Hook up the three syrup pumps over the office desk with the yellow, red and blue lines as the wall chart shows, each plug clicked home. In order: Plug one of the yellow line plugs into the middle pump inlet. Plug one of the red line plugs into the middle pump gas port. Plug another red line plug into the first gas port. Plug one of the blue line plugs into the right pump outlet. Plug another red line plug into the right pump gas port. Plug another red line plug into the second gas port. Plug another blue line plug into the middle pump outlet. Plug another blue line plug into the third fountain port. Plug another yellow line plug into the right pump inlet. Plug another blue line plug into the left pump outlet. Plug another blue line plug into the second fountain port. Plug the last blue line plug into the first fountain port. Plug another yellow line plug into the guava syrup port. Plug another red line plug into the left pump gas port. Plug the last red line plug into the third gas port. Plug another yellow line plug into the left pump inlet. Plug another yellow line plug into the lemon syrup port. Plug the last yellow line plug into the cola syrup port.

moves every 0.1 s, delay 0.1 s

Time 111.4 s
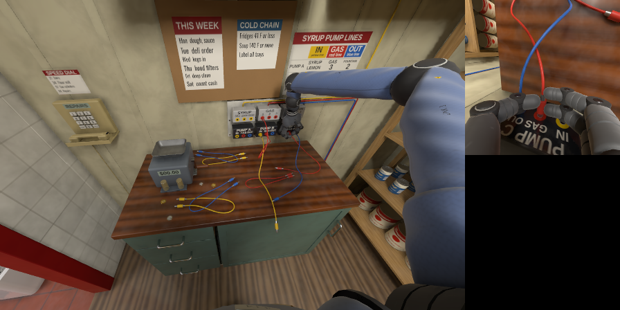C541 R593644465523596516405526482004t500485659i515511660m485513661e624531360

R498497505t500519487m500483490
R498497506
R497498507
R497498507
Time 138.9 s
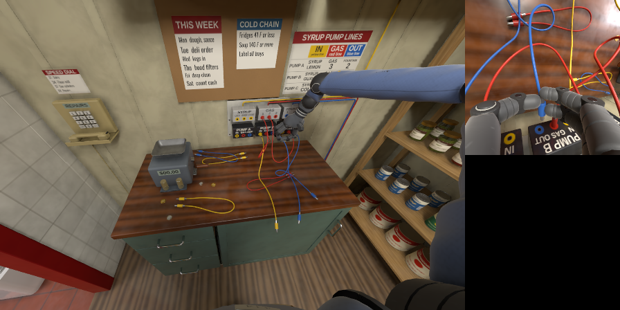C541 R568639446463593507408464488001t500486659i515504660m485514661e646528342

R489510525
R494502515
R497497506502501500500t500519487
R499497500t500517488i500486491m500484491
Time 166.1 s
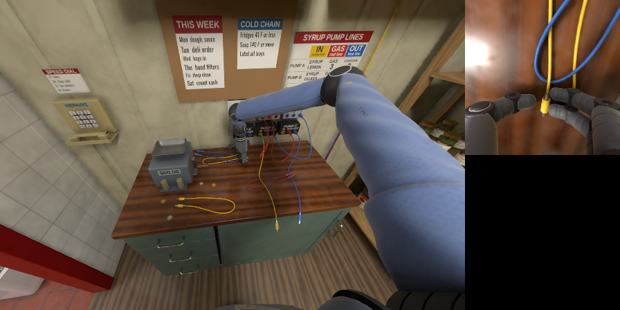C541 R515675440512599509481493598021t500477659i515521660m485521660e583539376

R498502500
R499503499
R499498499
hold
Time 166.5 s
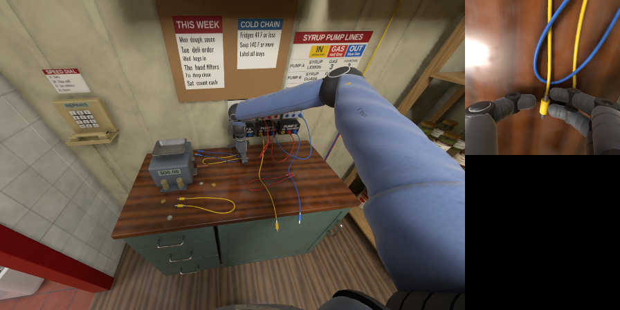C541 R515675441512599509481493598020t500478658i515521659m485521660e583539377

hold
hold
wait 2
Rt500504500i500495500m500495500
hold
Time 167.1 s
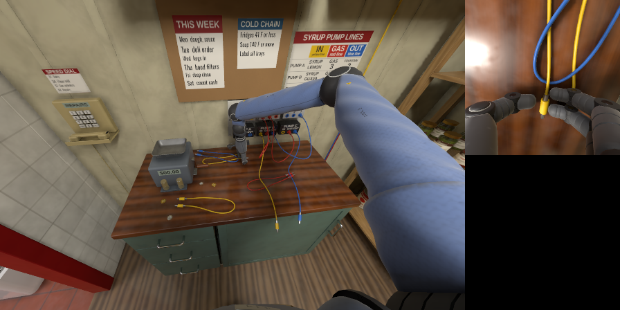C541 R515675440512599509481493598019t500478658i515520660m485520660e583539376

Rt500504500i500495500m500495500
Rt500503500i500495500m500495500
Rt500503500i500495500m500495500
Rt500503500i500495500m500495500
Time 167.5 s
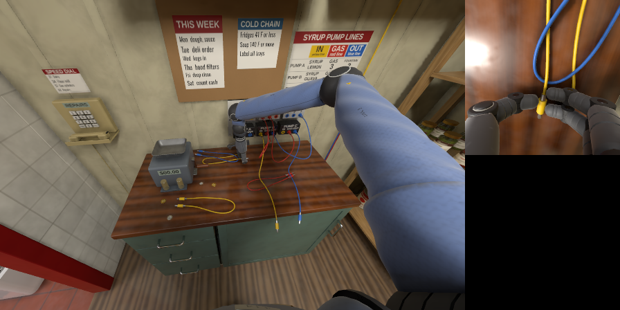C541 R515675440512599509481493598009t500483659i515514660m485514660e583539376

Rt500499500i500495500m500501500
Rt500505497i500496498m500495498
Rt500512492i500491494m500489494
Rt500519488i500486491m500484491
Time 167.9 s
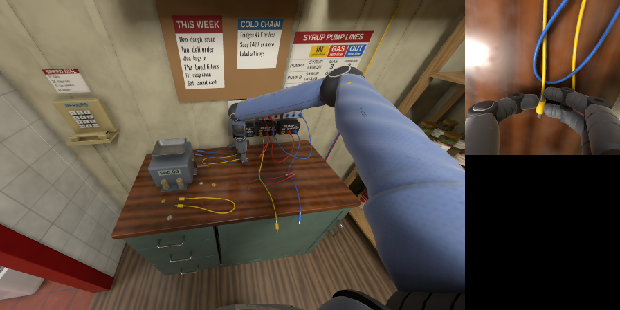C541 R515675440512599509481493598007t500483658i515512660m485513660e583539376

Rm500484491
Rt500518489i500486492
R499495497
R500484493t500518489
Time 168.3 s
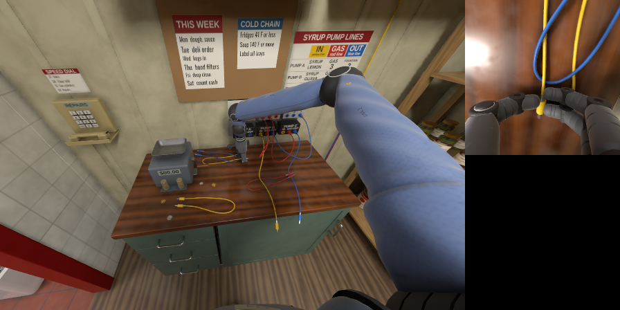C541 R515675440512599509481493598004t500485658i515511659m485512660e583539376

R501473489500499500500
R501464486500493500500e512478494
R501457484500487499500e513471492
R502450481500481499500e517466489
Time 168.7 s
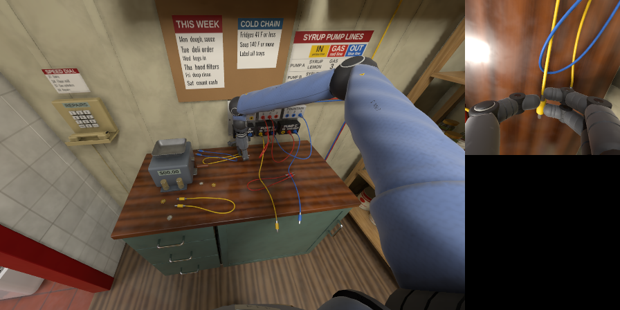C541 R515663436511599511474492596004t500485658i515511659m485513660e588532374

R501447479499478499500e520465486
R502445479499476500500e521465484
R502445479499476500500e520466483
R503445479499476499500e520467482
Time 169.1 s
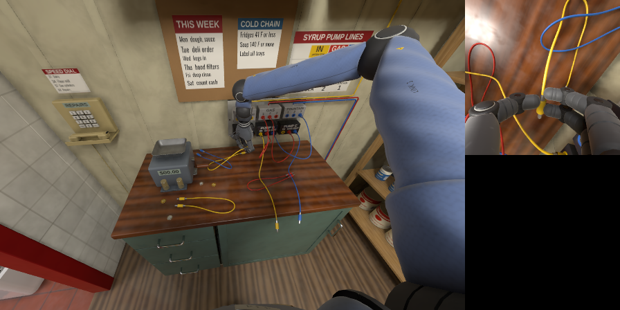C541 R517637427507599515440492580004t500485658i515511659m485513660e599512366

R502445479500476499500e520468480
R501444480502476500500e522469478
R501443480505476499500e526470475
R502443481512476499500e532472470
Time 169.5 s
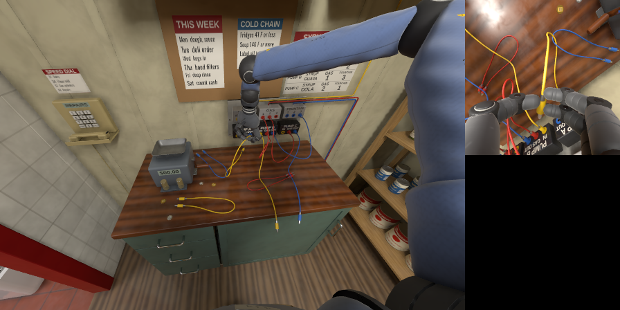C541 R517617419502598519418490557004t500485658i515511659m485513660e607501358

R503444481518476499500e537475466
R503444481521476497500e537478465
R502444483522477496500e535482466
R502445485522478494500e533486467
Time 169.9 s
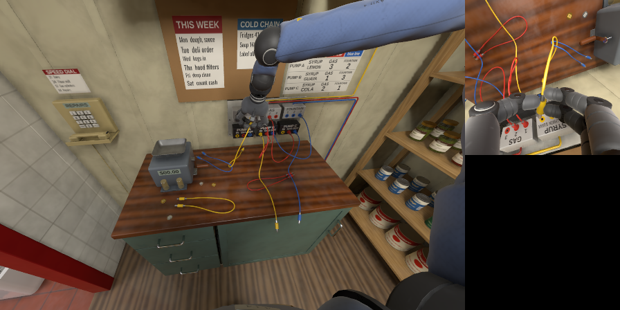C541 R519590412492587548403483515004t500485658i515511659m485513660e625486341

R502446486522480493500e531489469
R501453487520483493500e526493473
R501457489518487494500e523495476
R501453488519493497500e519495477
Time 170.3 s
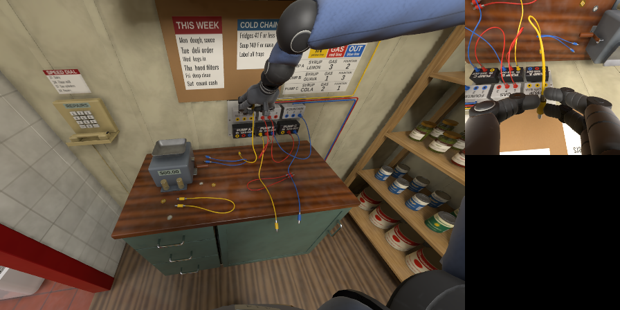C541 R520571408485572567401492487004t500485658i515511659m485513660e633482331

R502447487521498501500e517493477
R501446486521500502500e514492479
R501445486520500502500e512491479
R502444487514501502500e512490477
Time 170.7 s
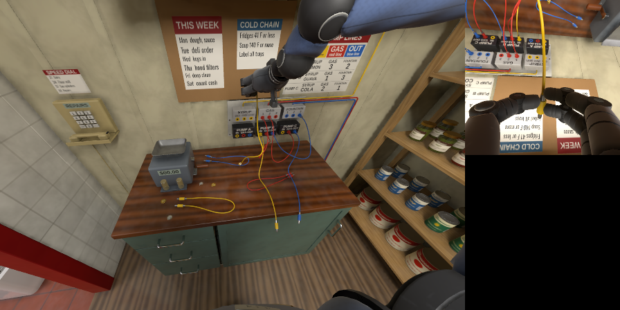C541 R521545403481546587402497481004t500485658i515511659m485513660e640475319

R502444488507501501500e512489475
R501446488e511489475
R500452489501500500500e510491478
R500464492e508495484
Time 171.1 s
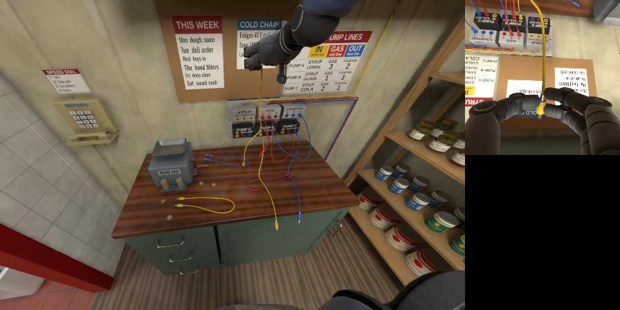C541 R522524399481541589402497481004t500485658i515511659m485513660e642470311

R500476495
R499489497
hold
hold
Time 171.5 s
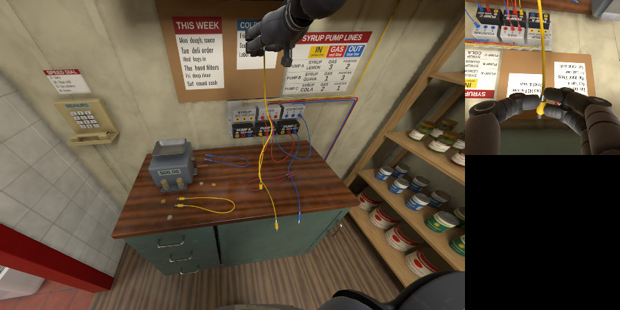C541 R522517398481540589402497481004t500485658i515511659m485513660e643467306

hold
hold
hold
R499498498
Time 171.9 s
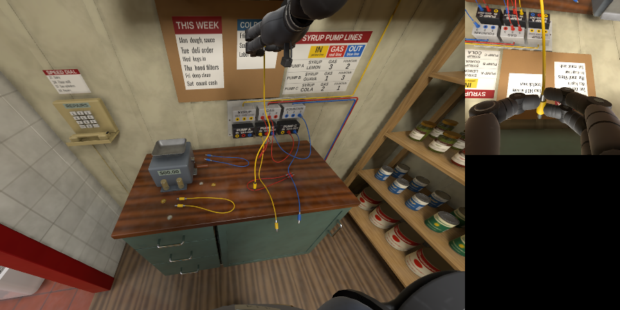C541 R522517398481540590402497481004t500485658i515511659m485513660e643467306

R499498498
hold
hold
hold
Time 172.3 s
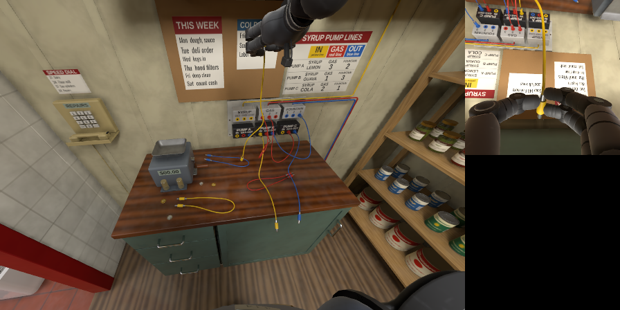C541 R522516398481540590402497481004t500485658i515511659m485513660e643467306

hold
hold
hold
hold
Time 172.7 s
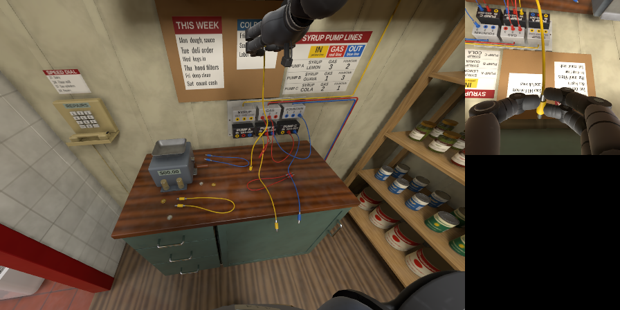C541 R522516398481540590402497481004t500485658i515511659m485513660e643467306

hold
hold
hold
hold
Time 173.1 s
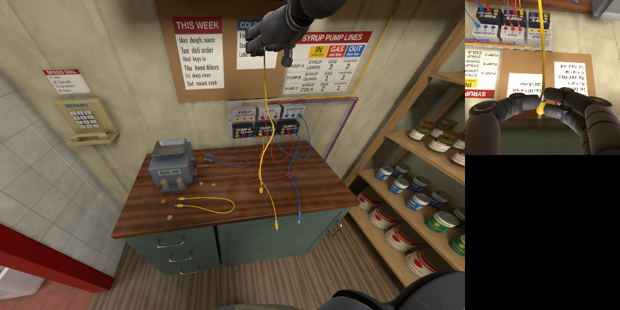C541 R522516398481540590402497481004t500485658i515511659m485513660e643467306

hold
hold
hold
hold
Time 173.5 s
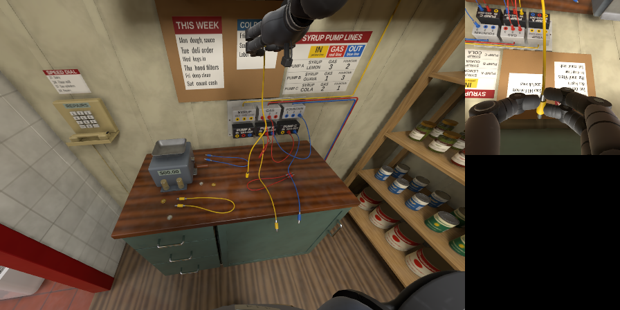C541 R522516398481540590402497481004t500485658i515511659m485513660e643467306

hold
hold
hold
hold
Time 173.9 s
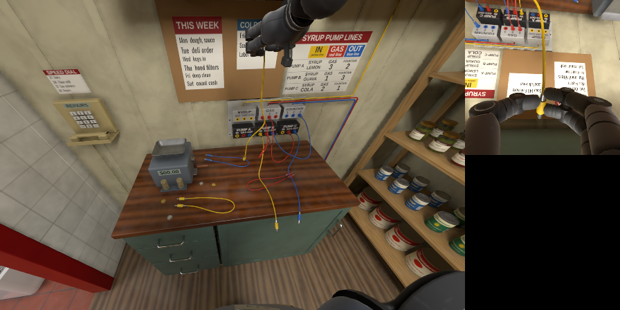C541 R522516398481540590402497481004t500485658i515511659m485513660e643467306

hold
hold
hold
hold
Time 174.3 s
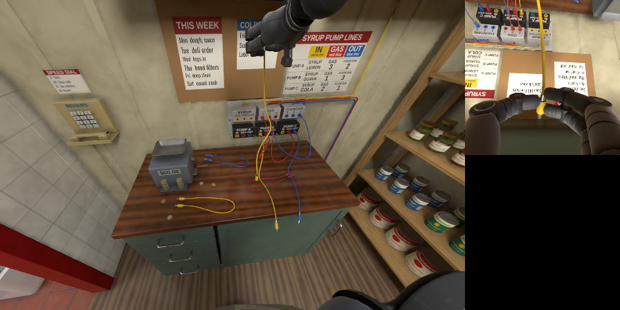C541 R522516398481540590402497481004t500485658i515511659m485513660e643467306

Rt500516491i500488494m500485493
Rt500513492i500490495m500487494
hold
Rt500514492i500489495m500487493
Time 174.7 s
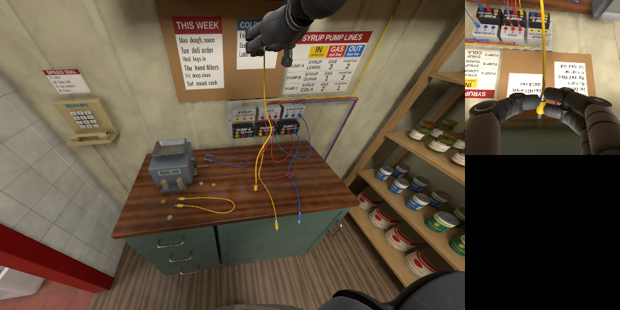C541 R522516398481540590402497481004t500485659i515511660m485512661e643467306

hold
hold
hold
hold
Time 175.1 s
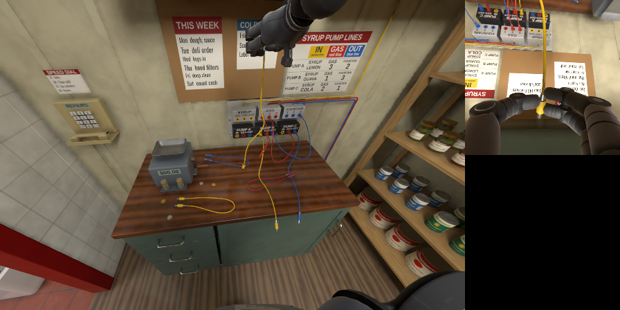C541 R522516398481540590402497481004t500485659i515511660m485512661e643467306

hold
hold
hold
hold
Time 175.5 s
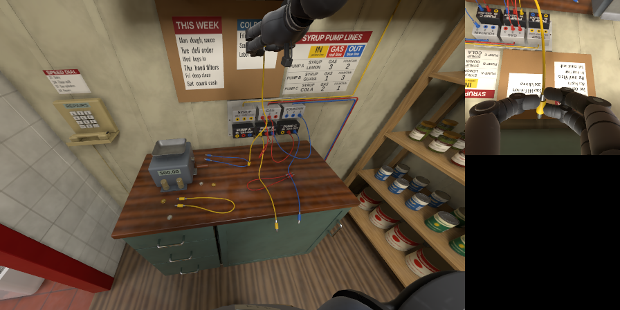C541 R522516398481540590402497481004t500485659i515511660m485512661e643467306

hold
hold
hold
hold
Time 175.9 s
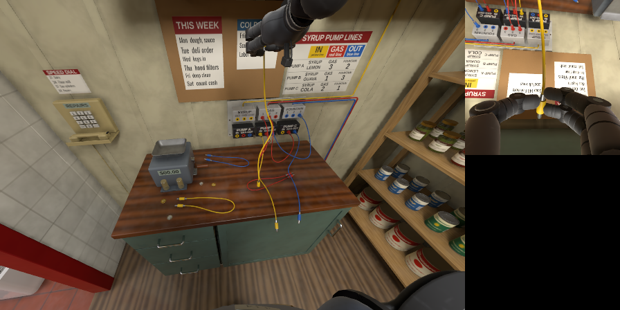C541 R522516398481540590402497481004t500485659i515511660m485512661e643467306

hold
hold
hold
hold
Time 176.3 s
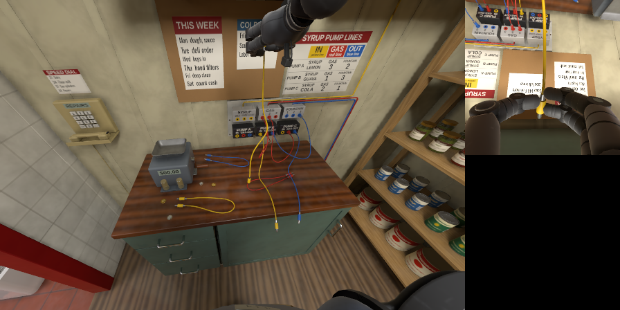C541 R522516398481540590402497481004t500485659i515511660m485512661e643467306

hold
hold
hold
hold
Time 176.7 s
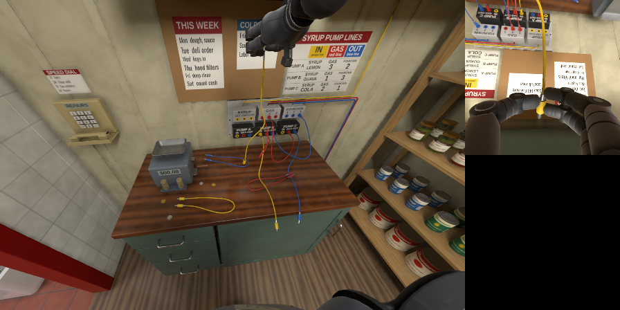C541 R522516398481540590402497481004t500485659i515511660m485512661e643467306

hold
hold
hold
hold
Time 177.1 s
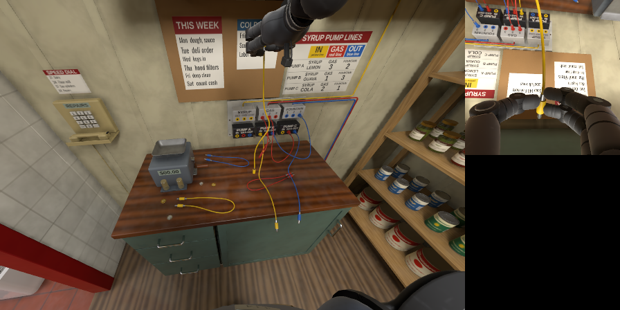C541 R522516398481540590402497481004t500485659i515511660m485512661e643467306

hold
hold
hold
hold
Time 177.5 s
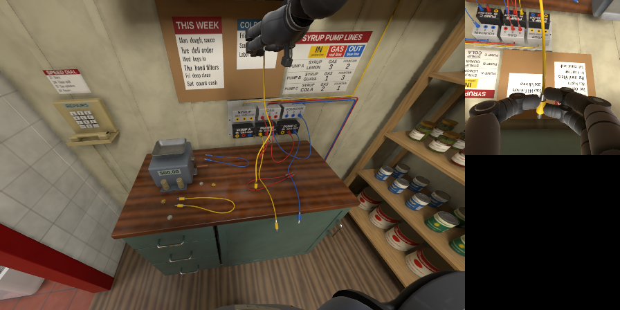C541 R522516398481540590402497481004t500485659i515511660m485512661e643467306

hold
hold
hold
hold
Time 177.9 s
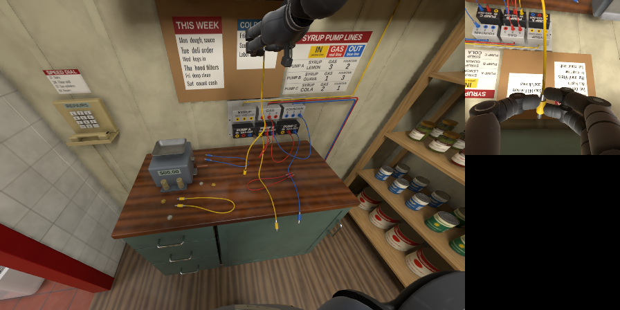C541 R522516398481540590402497481004t500485659i515511660m485512661e643467306

hold
hold
hold
hold
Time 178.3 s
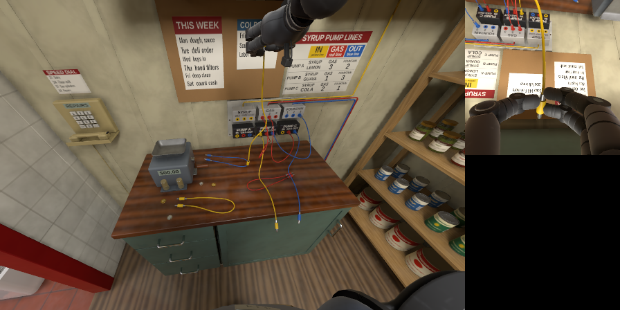C541 R522516398481540590402497481004t500485659i515511660m485512661e643467306

hold
hold
hold
hold
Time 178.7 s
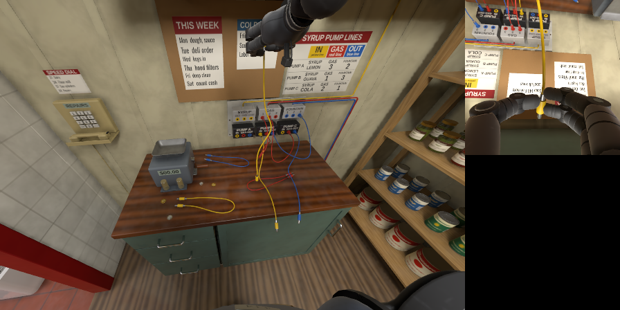C541 R522516398481540590402497481004t500485659i515511660m485512661e643467306

hold
hold
hold
hold
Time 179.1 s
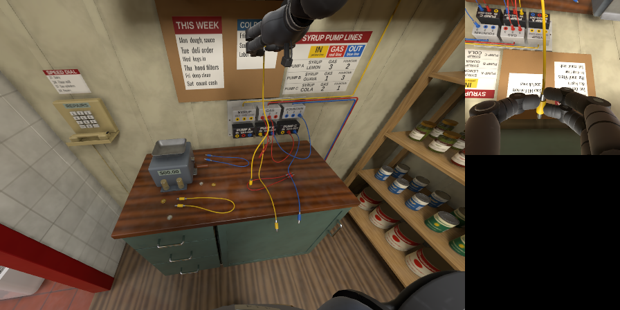C541 R522516398481540590402497481004t500485659i515511660m485512661e643467306

hold
hold
hold
hold
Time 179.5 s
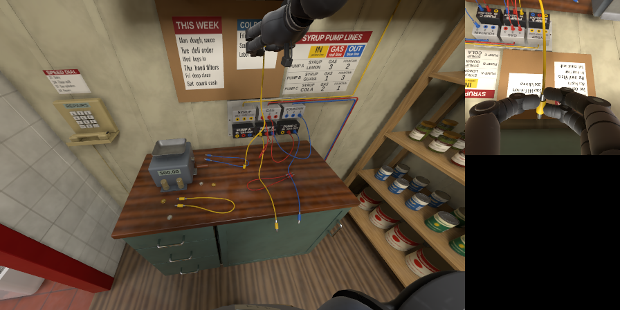C541 R522516398481540590402497481004t500485659i515510660m485512661e643467306

hold
hold
hold
hold
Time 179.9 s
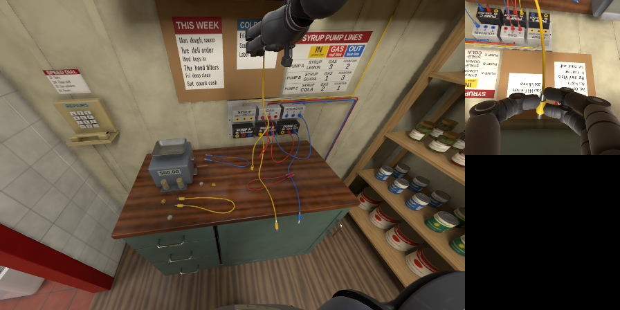C541 R522516398481540590402497481004t500485659i515510660m485512661e643467306

hold
hold
hold
hold
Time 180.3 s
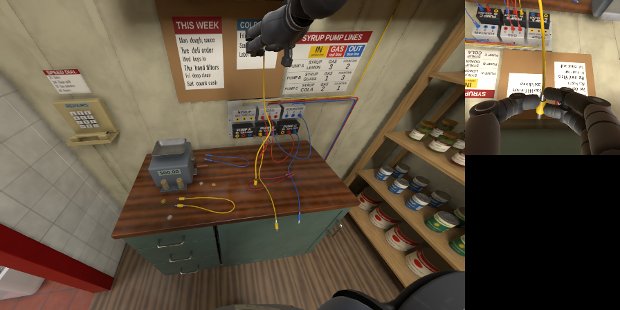C541 R522516398481540590402497481004t500485659i515510660m485512661e643467306

hold
hold
hold
hold
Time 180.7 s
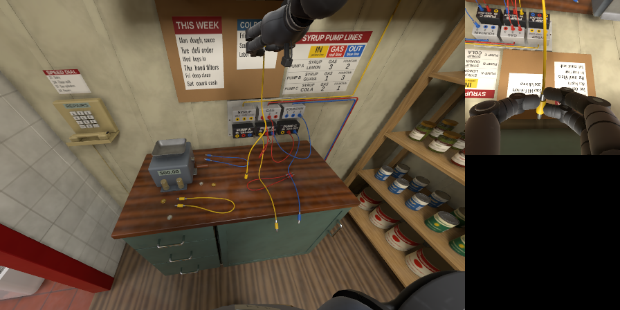C541 R522516398481540590402497481004t500485659i515510660m485512661e643467306

hold
hold
hold
hold
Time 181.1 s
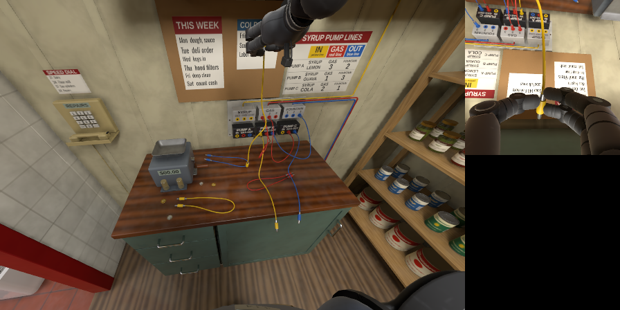C541 R522516398481540590402497481004t500485659i515510660m485512661e643467306

hold
hold
hold
hold
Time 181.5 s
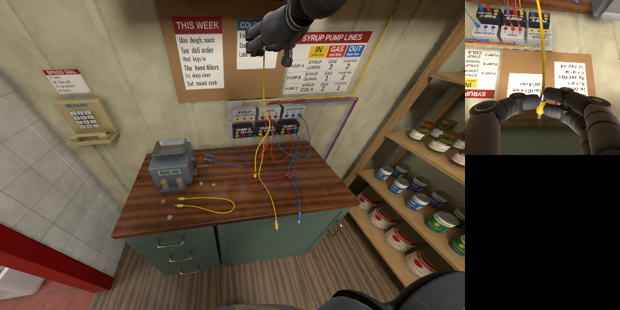C541 R522516398481540590402497481004t500485659i515510660m485512661e643467306

hold
hold
hold
hold
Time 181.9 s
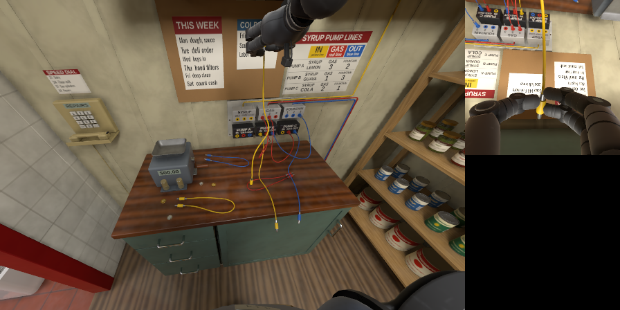C541 R522516398481540590402497481004t500485659i515510660m485512661e643467306

hold
hold
hold
hold
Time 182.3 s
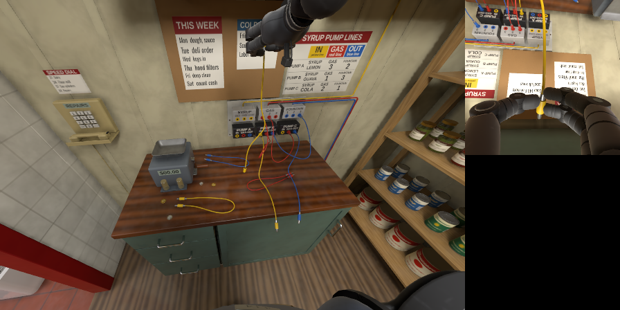C541 R522516398481540590402497481004t500485659i515510660m485512661e643467306

hold
hold
hold
hold
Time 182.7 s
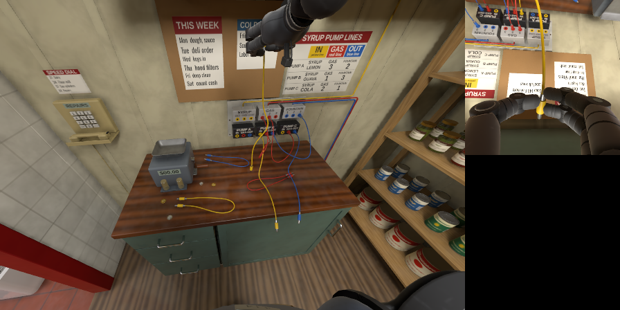C541 R522516398481540590402497481004t500485659i515510660m485512661e643467306

hold
hold
hold
hold
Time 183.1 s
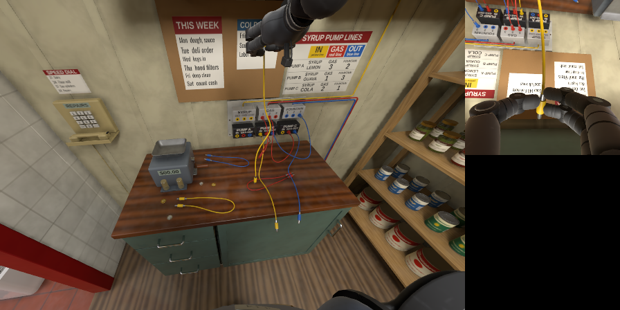C541 R522516398481540590402497481004t500485659i515510660m485512661e643467306

hold
hold
hold
hold
